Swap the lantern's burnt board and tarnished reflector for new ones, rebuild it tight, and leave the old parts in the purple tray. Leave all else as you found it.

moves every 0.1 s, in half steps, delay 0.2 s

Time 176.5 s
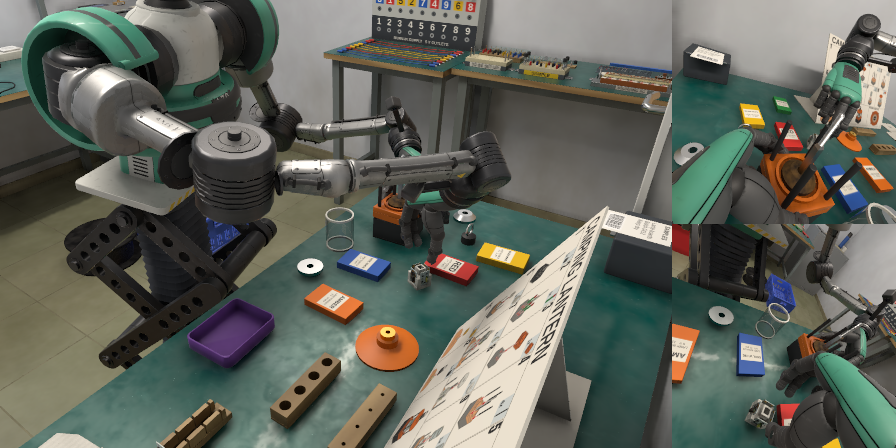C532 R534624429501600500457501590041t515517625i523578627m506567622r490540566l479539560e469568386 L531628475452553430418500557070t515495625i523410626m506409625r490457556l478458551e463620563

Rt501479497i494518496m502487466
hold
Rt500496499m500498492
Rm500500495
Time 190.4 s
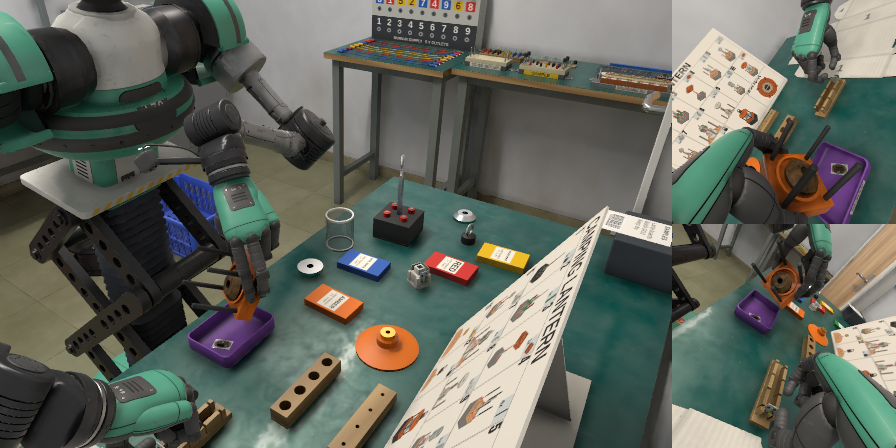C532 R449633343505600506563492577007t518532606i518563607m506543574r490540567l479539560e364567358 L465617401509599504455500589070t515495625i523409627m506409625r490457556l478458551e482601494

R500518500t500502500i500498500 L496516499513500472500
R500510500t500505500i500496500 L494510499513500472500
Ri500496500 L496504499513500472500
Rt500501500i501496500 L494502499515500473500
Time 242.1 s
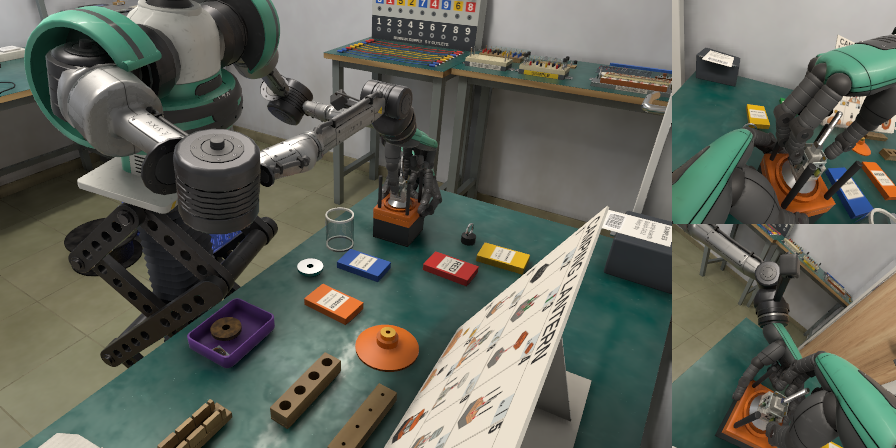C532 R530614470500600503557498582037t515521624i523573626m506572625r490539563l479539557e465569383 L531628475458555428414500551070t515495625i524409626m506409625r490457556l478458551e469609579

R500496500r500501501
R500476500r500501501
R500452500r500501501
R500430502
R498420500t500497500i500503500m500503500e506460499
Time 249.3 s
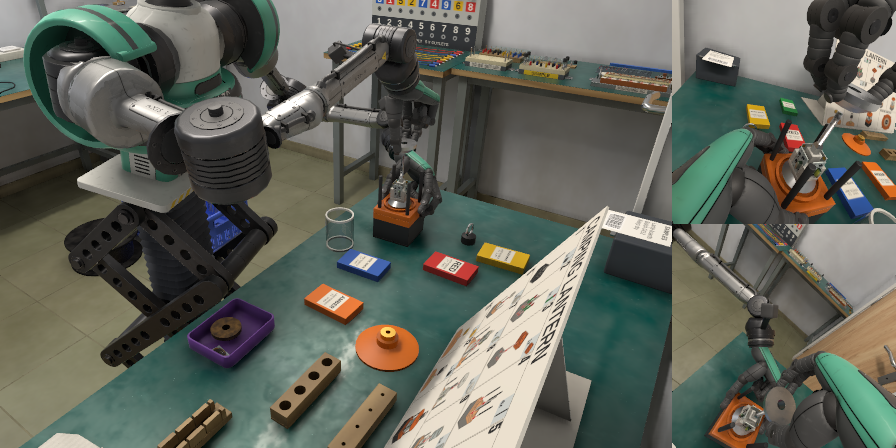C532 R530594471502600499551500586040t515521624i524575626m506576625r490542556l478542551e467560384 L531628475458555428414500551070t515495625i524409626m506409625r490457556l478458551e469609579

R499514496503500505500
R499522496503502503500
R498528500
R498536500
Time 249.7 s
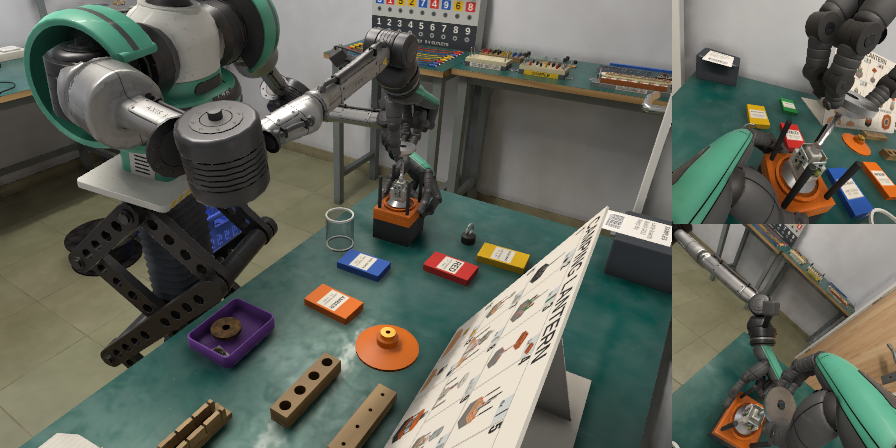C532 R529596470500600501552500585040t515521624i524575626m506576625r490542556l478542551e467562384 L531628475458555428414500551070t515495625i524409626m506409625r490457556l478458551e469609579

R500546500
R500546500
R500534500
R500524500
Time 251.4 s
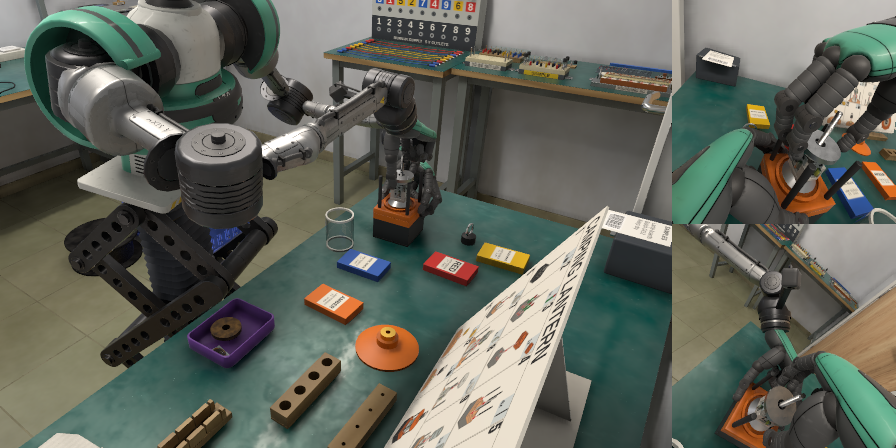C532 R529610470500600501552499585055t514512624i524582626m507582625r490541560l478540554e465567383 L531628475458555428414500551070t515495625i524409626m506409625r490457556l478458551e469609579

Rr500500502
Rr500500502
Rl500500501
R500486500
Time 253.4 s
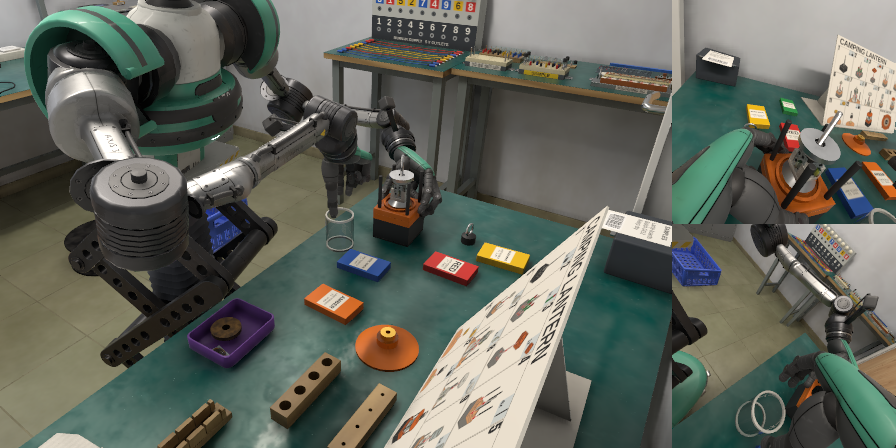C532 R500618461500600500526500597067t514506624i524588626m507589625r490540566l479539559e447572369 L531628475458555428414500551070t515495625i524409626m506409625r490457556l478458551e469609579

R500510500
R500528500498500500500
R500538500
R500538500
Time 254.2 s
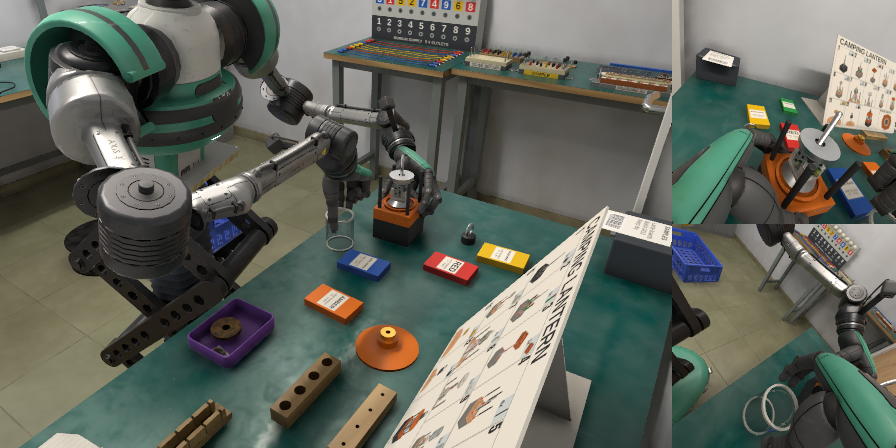C532 R500626461500600499526501597067t514506624i524588626m507589625r490540566l479539559e446575370 L531628475458555428414500551070t515495625i524409626m506409625r490457556l478458551e469609579

Rt501509500i500492500m500492500
Rt500512500i500489500m500488500
Rt500502500i499500500m500499500
Rt500506500i500499500m500498500r500500499l500501499
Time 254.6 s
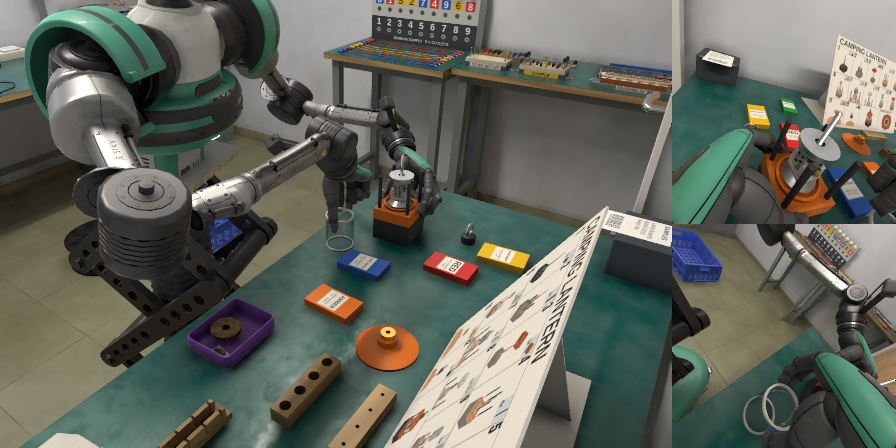C532 R500626461500600499526501597056t515512624i524583626m507583625r490540566l479539559e446575370 L531628475458555428414500551070t515495625i524409626m506409625r490457556l478458551e469609579

Rt501510499i500497499m500497499r500500497l501500497
Rt501511498i500494499m500494499l501500497
Rt500511499i499494500m500493499r500500497l501500497
Rt500511499i499493500r500500497l501500497
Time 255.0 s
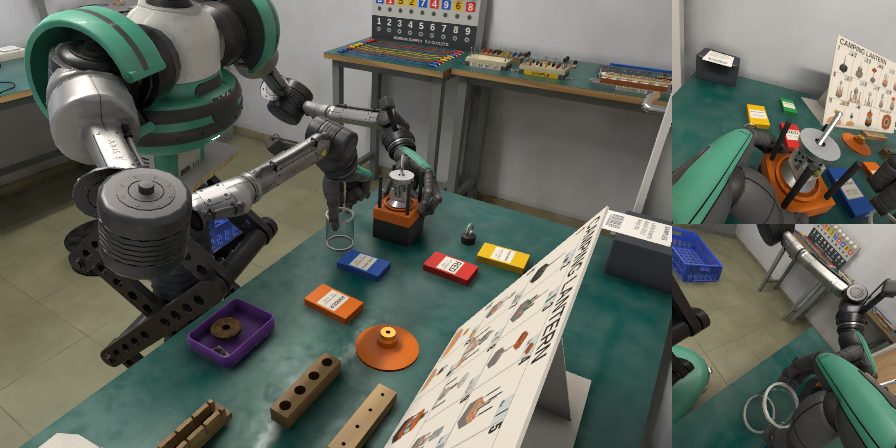C532 R500626461500600499526501597049t515517624i524580625m507581625r490540563l479539557e446575370 L531628475458555428414500551070t515495625i524409626m506409625r490457556l478458551e469609579

Rr500500497
Ri500494499r500500497l500500498
R500496500i500495499r500500497l500500498
R500478500
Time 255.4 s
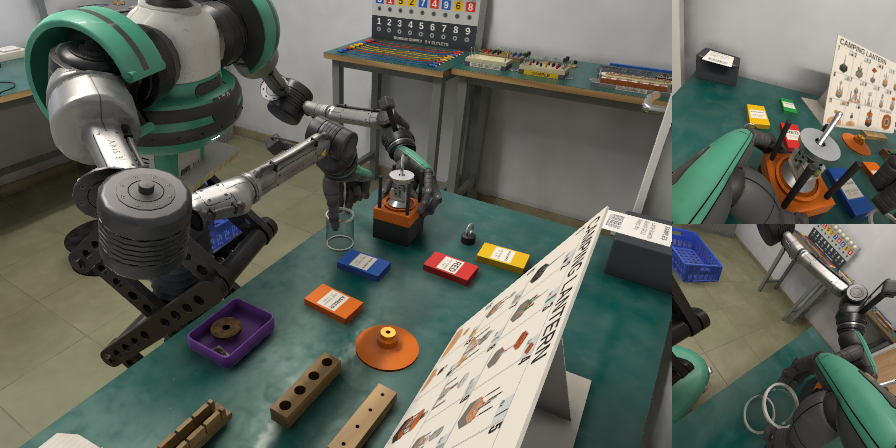C532 R500626461500600499526501597048t515516625i524579625m507579625r490540560l479539554e446575370 L531628475458555428414500551070t515495625i524409626m506409625r490457556l478458551e469609579

R502454500500502500500t501512498r499501498l500501499e507476498
R511428505500506500500e515466499
R522410510500510500500e525462506
R530400511500512500500r500501499l500501499e531460509
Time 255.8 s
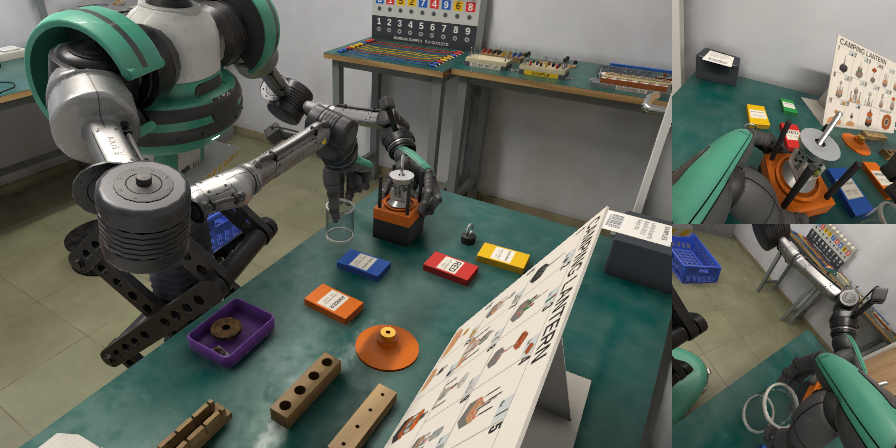C532 R501617461500600499528501596048t515517624i524580625m507580625r490541557l479540552e448571370 L531628475458555428414500551070t515495625i524409626m506409625r490457556l478458551e469609579

R535398510500514500500e534458514
R534398512500514500500e533456516
R536398513500514500500r500501499l500501499e536454521
R540400514500514500500e537452525
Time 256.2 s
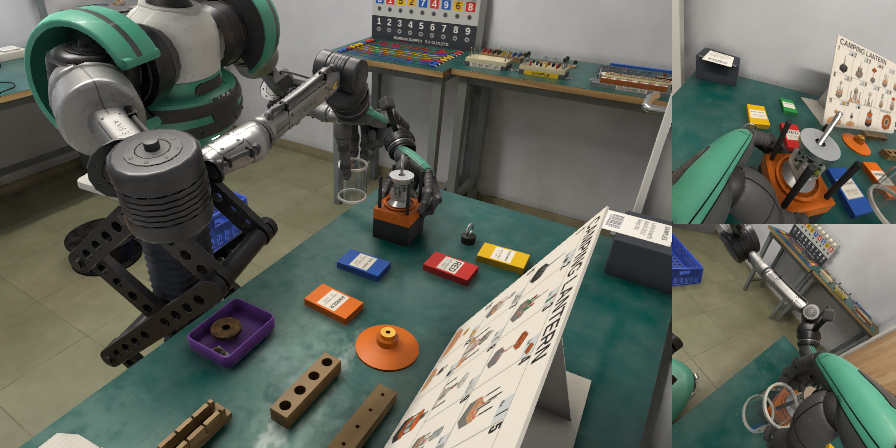C532 R507599463500600499536501593048t515517624i524580625m507580625r490542557l478541551e453564371 L531628475458555428414500551070t515495625i524409626m506409625r490457556l478458551e469609579

R548410516500516500500
R569438523500516500500
R584474528500514500500
R568522525498510500500
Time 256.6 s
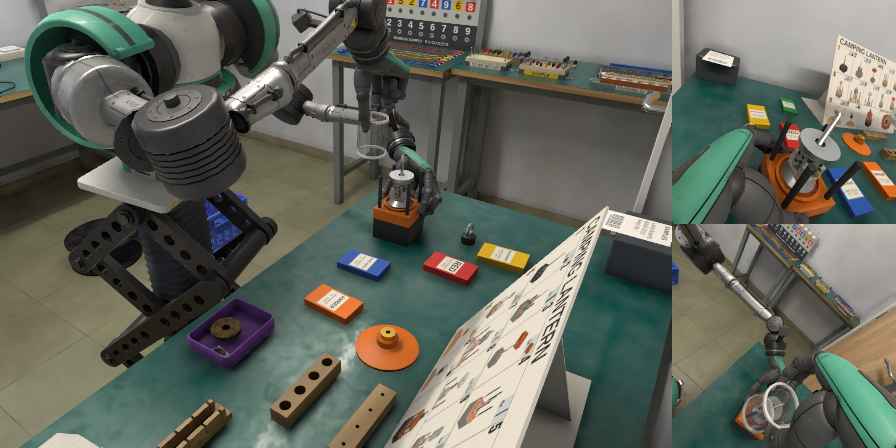C532 R519578467500600499547501588048t515517624i524580625m507580625r490542556l478542550e463553379 L531628475458555428414500551070t515495625i524409626m506409625r490457556l478458551e469609579

R542560514499506498500
R517570504500504498500
R504560499e495522495
R500534500
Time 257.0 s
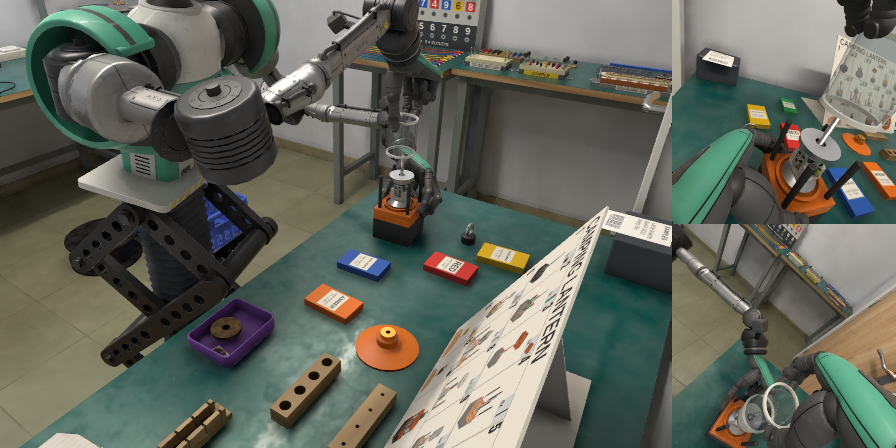C532 R529585471500600498552501586048t515517624i524580625m507580625r490542556l478542550e468554385 L531628475458555428414500551070t515495625i524409626m506409625r490457556l478458551e469609579

R500512500
hold
hold
R499508498499498498500
R497516497499498496500
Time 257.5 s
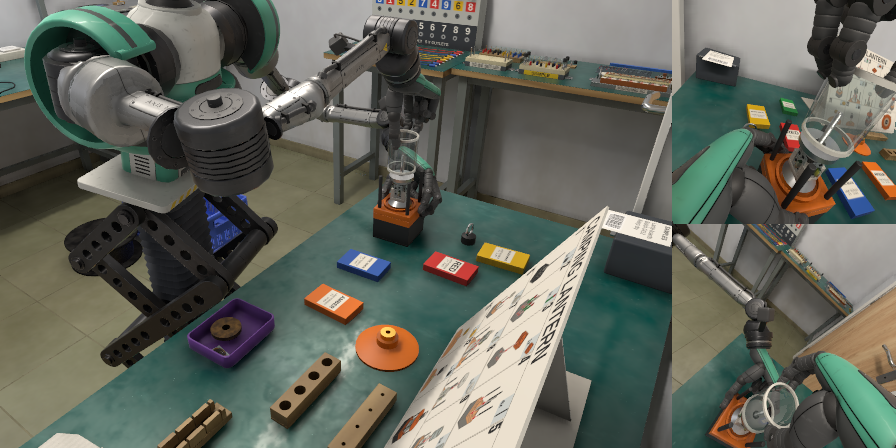C532 R529591471500600499552501585048t515517624i524580625m507580625r490542556l478542550e468557384 L531628475458555428414500551070t515495625i524409626m506409625r490457556l478458551e469609579

R498522500
R500522500
R500534500
R498546500
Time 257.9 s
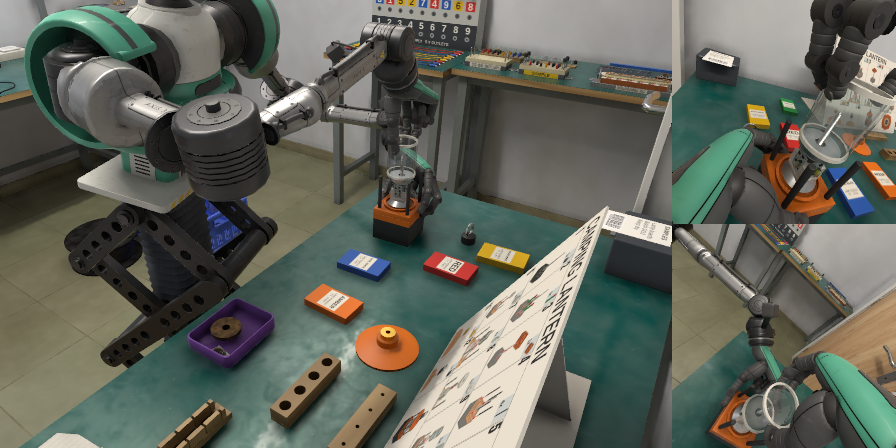C532 R529594470502600498551500586048t515517624i524580625m507580625r490542556l478542550e467559384 L531628475458555428414500551070t515495625i524409626m506409625r490457556l478458551e469609579

R500552500
R500550500
R500538500
R500524500
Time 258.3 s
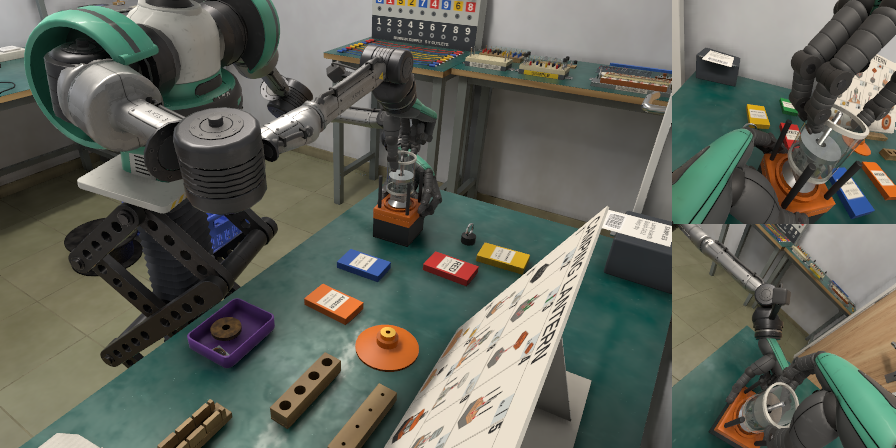C532 R529603470502600498551500586048t515517624i524580625m507580625r490542556l478542550e466563383 L531628475458555428414500551070t515495625i524409626m506409625r490457556l478458551e469609579

R500512500
hold
hold
hold
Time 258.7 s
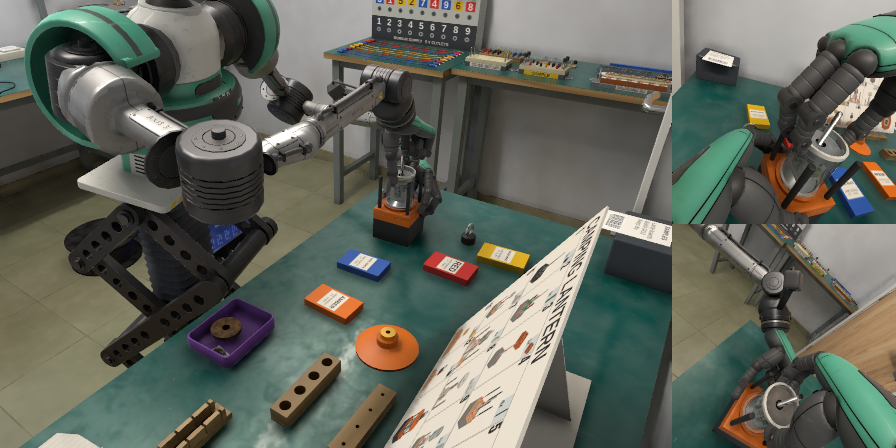C532 R529609470502600498551500586048t515517624i524580625m507580625r490542556l478542550e466566383 L531628475458555428414500551070t515495625i524409626m506409625r490457556l478458551e469609579

R500502500
R500508500t501509499i499496500m500495499r500501500
Rt500503500i500499500m500498500r500501500
Rt500499500i500501500m500501500r500499500
Rt500499500i500501500m500501500r500499500
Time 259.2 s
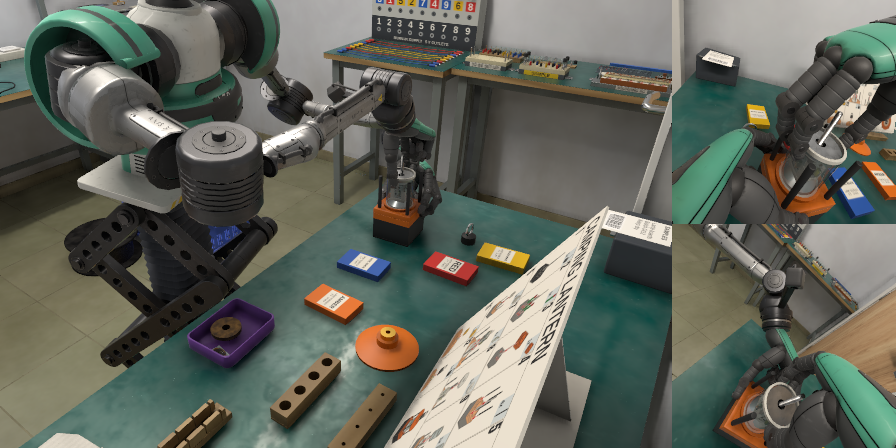C532 R529610470502600498551500586049t515516624i524580625m507580625r490543556l478542550e466567383 L531628475458555428414500551070t515495625i524409626m506409625r490457556l478458551e469609579

Rt500498500i500502500m500502500
Rt500498500i500503500m500503500
Rt500493500i500505500m500505500r500500501l500499501
Rt500493500r500499502l500499503
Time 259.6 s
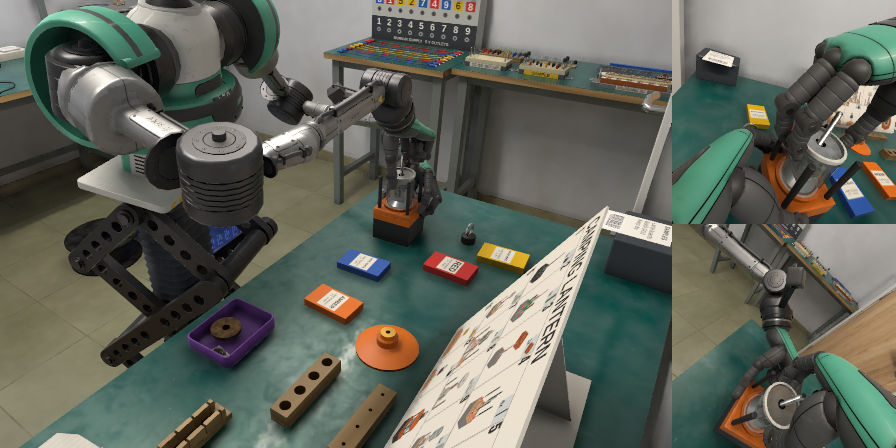C532 R529610470502600498551500586053t515514625i524582625m507582625r490542556l478542550e466567383 L531628475458555428414500551070t515495625i524409626m506409625r490457556l478458551e469609579

Ri500502500r500499506l501497504
Rr500499504l501499505
hold
Rr500500502l500500502
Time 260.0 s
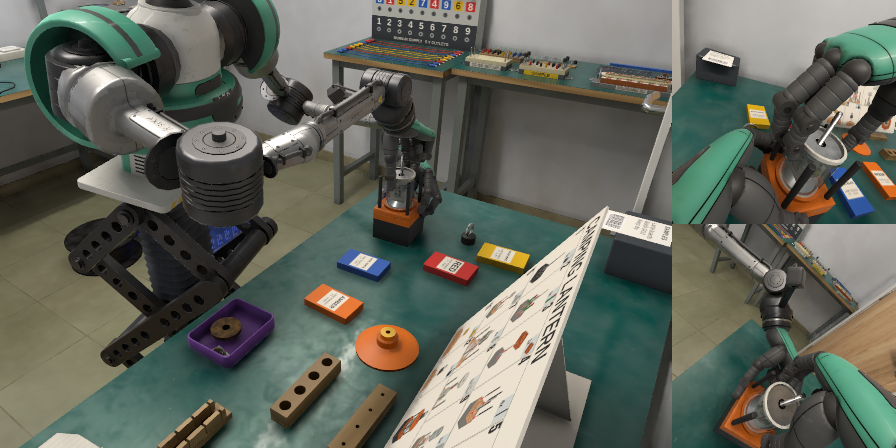C532 R529610470502600498551500586064t515507625i524586625m507586625r490541561l479539555e466567383 L531628475458555428414500551070t515495625i524409626m506409625r490457556l478458551e469609579

Rl500500502
Rr500500502
Rr500500502l500500502
R498496500r500500502
R498474500r500500502e502482499
R500450500l501500501e504470499
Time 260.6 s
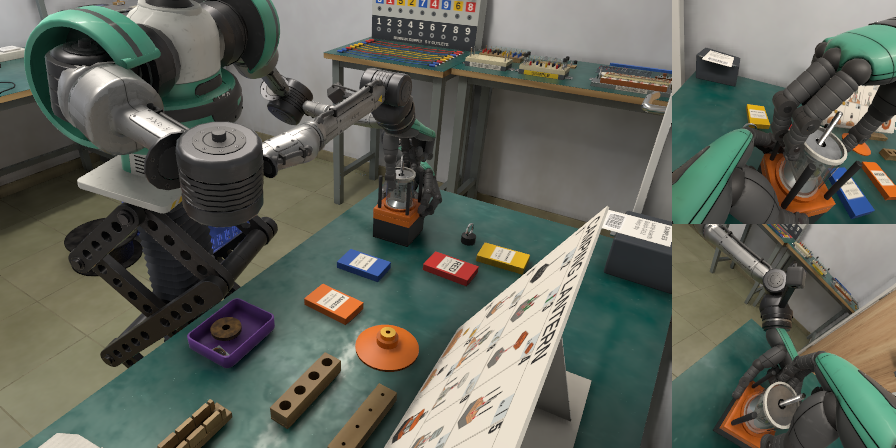C532 R529610470502600498551500586064t515507625i524586625m507586625r490541564l478539558e466567383 L531628475458555428414500551070t515495625i524409626m506409625r490457556l478458551e469609579

R500430500r500500501
R499424494t500502500i500497500m500497500
R494438466t500505500i500495500m500495500
R490462432500502500500i500495500m500495500
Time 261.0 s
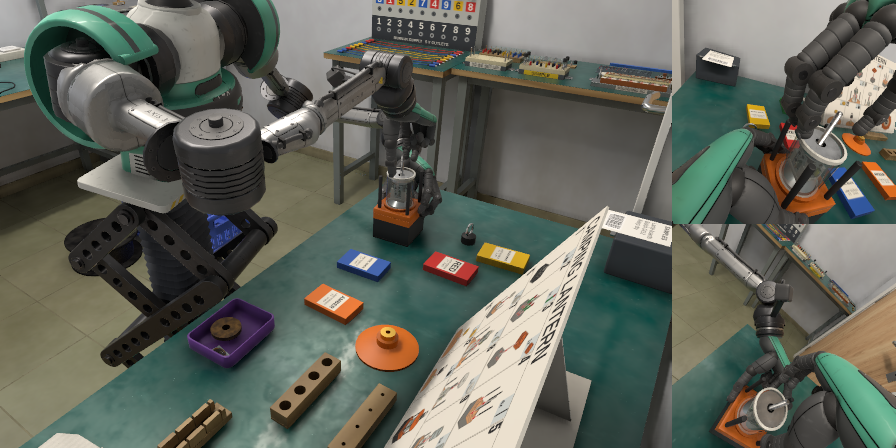C532 R529601470502600498551500586064t515507625i524586625m507586625r490541566l479539560e466562383 L531628475458555428414500551070t515495625i524409626m506409625r490457556l478458551e469609579

R487484410t500504500i500495500m500495500
R485502402500502502500t500504500i500496500m500496500
R485518402500502502500t500504500i500497500e438506452
R486528404500502502500t500501500i500499500e435506455
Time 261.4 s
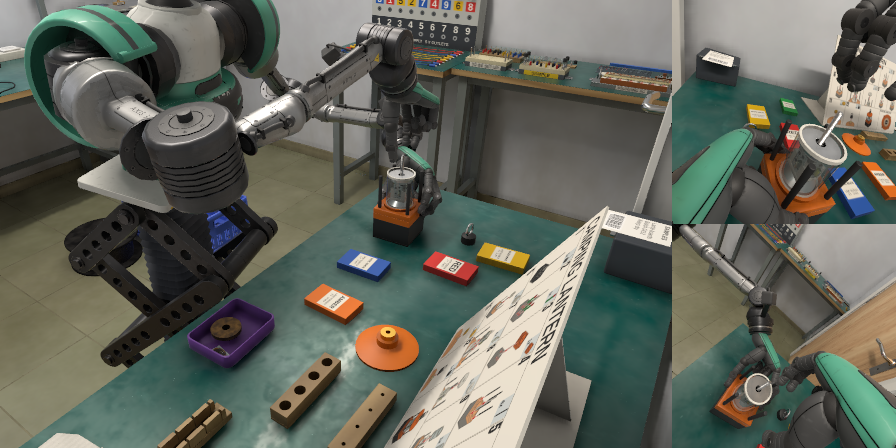C532 R527592455503600498552500585052t515512625i524580625m507580625r490541566l479539560e456560374 L531628475458555428414500551070t515495625i524409626m506409625r490457556l478458551e469609579

R485540408500502502500t500505499i500497500m499496499r500500499l500500499
R487548410t500501500i500499500m500499500r500499500l500499500
R488552413500502502500t500505500i500497500m500498500l500500499
R488552415t500499500i500501500m500501500r500500501l500500501
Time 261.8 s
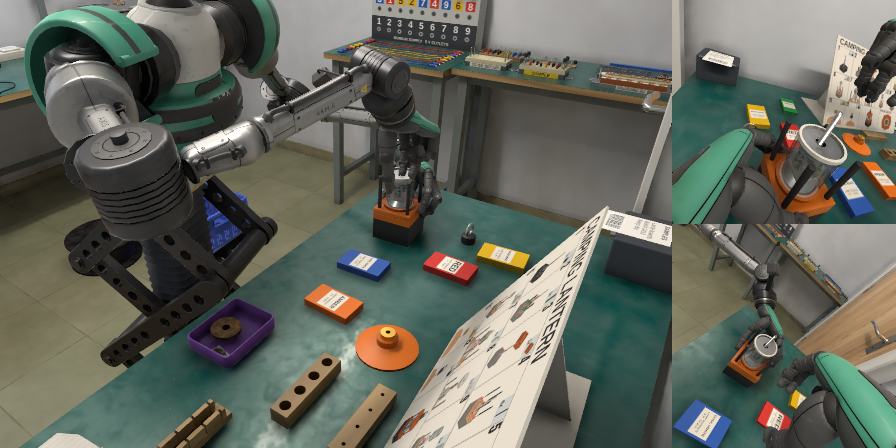C532 R523599435502600498554500584045t515517624i524577625m506576625r490541565l479539559e443563365 L531628475458555428414500551070t515495625i524409626m506409625r490457556l478458551e469609579

R486554414500502500500m500501500
R486554414500502500500
R488554415500502502500
R488554415500502502500e465502492
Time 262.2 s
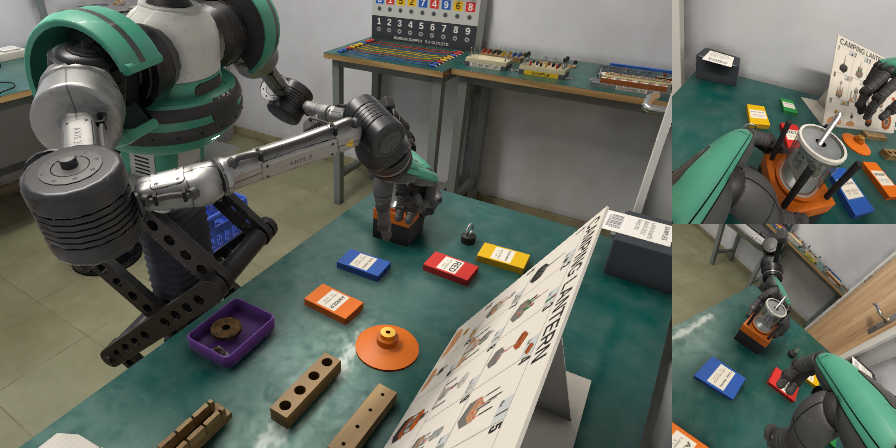C532 R520610417501600499555500584045t515517624i524577625m506577625r490540566l479539560e431566362 L531628475458555428414500551070t515495625i524409626m506409625r490457556l478458551e469609579

R488554415500504502500
R487550419
R489540436
R492526455
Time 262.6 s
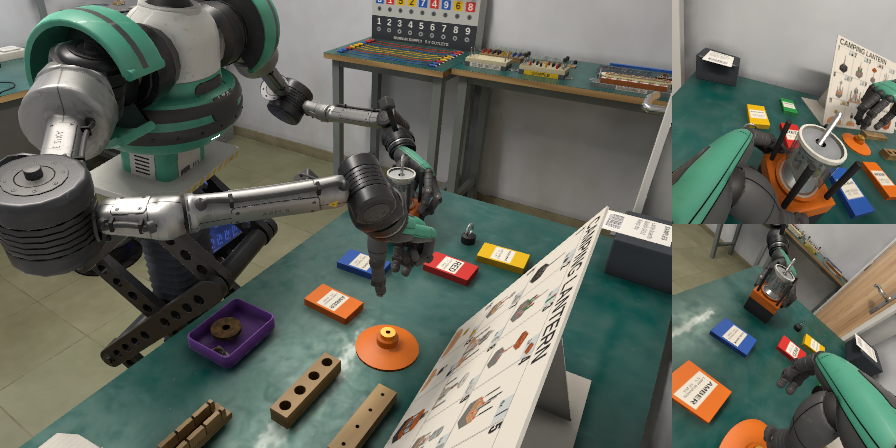C532 R518622398500600499556501583046t515516624i524577625m506577625r490540566l479539560e425567360 L531628475458555428414500551070t515495625i524409626m506409625r490457556l478458551e469609579

R497514479500500500500
hold
hold
hold
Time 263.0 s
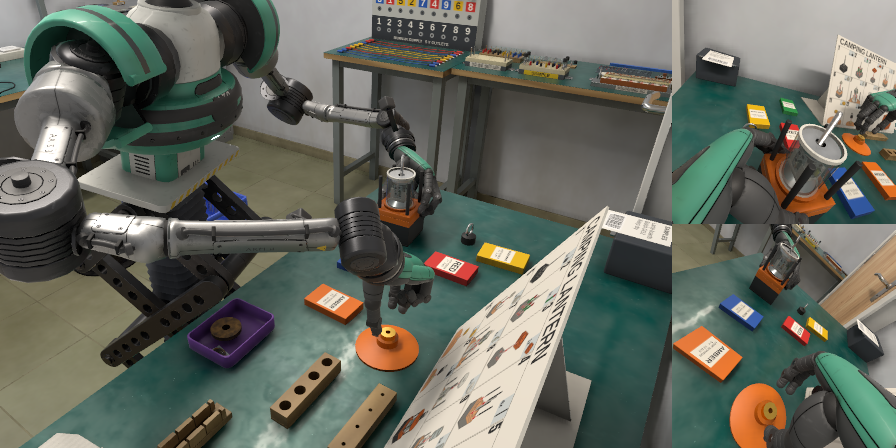C532 R516627390500600499556501583046t515516624i524577625m506577625r490540566l479539560e423568360 L531628475458555428414500551070t515495625i524409626m506409625r490457556l478458551e469609579

hold
R500520500
R502542499
R502546499
R500536500
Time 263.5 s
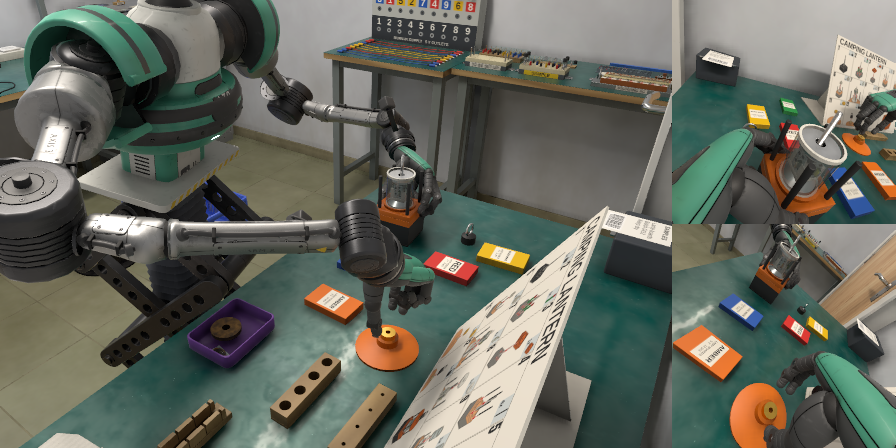C532 R516628390500600499556501583046t515516624i524577625m506577625r490540566l479539560e423569360 L531628475458555428414500551070t515495625i524409626m506409625r490457556l478458551e469609579

R498520500
hold
R500500500
Rt500503500i500497500m500498500
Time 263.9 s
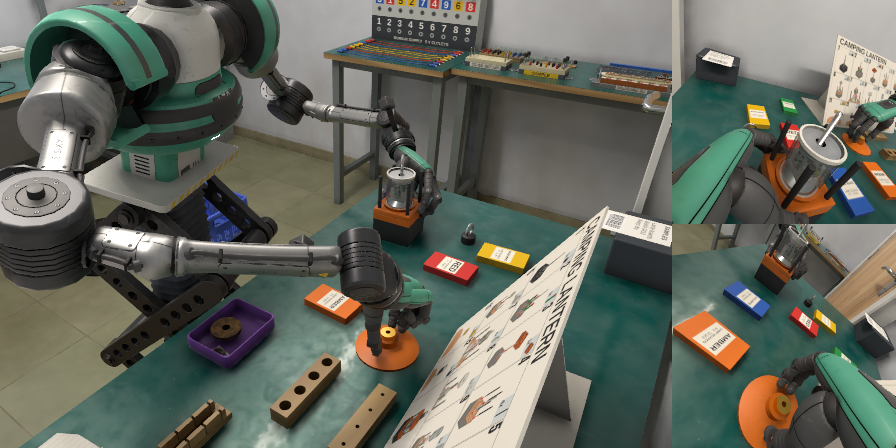C532 R516636390500600499556501583046t515516624i524577625m506577625r490540566l479539560e424571361 L531628475458555428414500551070t515495625i524409626m506409625r490457556l478458551e469609579

Rt500508500i500492500m500492500
Rt500512500i500488500m500488500
Rt500501500i500499500m500499500l500500499
Rt500506499i499497499m500498499r500500499
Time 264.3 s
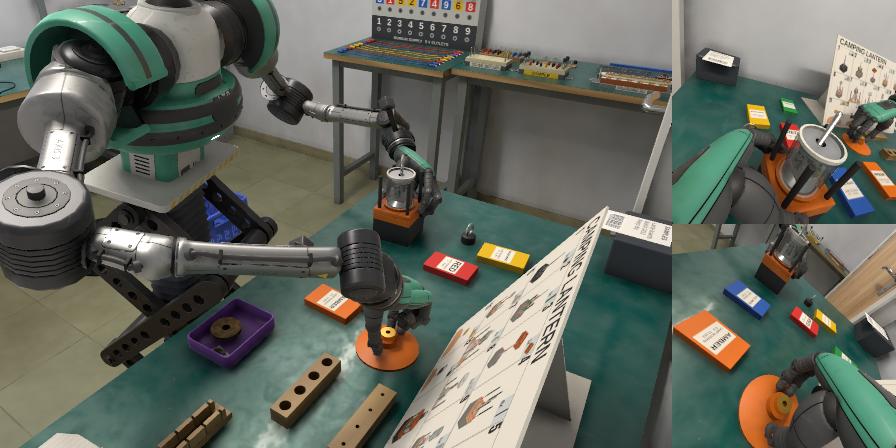C532 R516636390500600499556501583036t515521624i524572625m506572625r490540566l479539560e424571361 L531628475458555428414500551070t515495625i524409626m506409625r490457556l478458551e469609579

Rt501513497i499494498m500495498r500500497l501500497
Rt501518496i499491498m500491498
Rt501515496r500500497l501500497
Ri499491498r500500497
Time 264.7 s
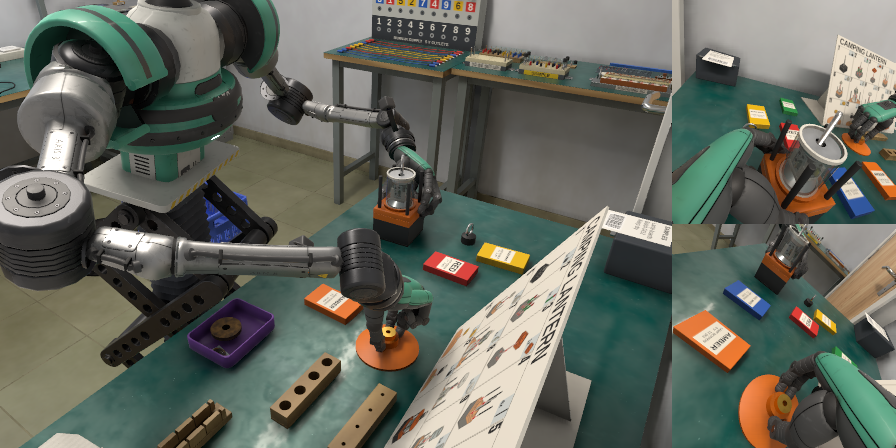C532 R516636390500600499556501583026t515527624i523568625m507568625r491540564l479539557e424571361 L531628475458555428414500551070t515495625i524409626m506409625r490457556l478458551e469609579

Rt501512497i499493499m499494498l500500498
Rt501509498i499494499m499495499r500500497l500500498
Rl500501498
Rr499500497l500501498
